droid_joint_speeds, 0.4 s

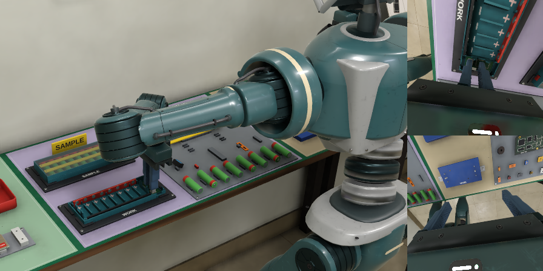R joints -10 112 20 131 -68 83 -134, 310 -315 240, 0 0 -100, 0 -100 0, 110. L joints 67 79 -92 124 -108 73 138, 325 328 29, 0 0 -100, 100 -1 0, 14. Torso joints 391. Base. Camera -739 1025 934, 67 -54 -52, -60 -80 5

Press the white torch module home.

[0.03, -0.03, -0.02, 0.01, -0.02, 0.02, 0.00, 0.00, 0.15, -0.08, 0.17, 0.12, 0.17, 0.29, 0.12, 0.62, 0.002, 0.000, 0.000, 0.000]
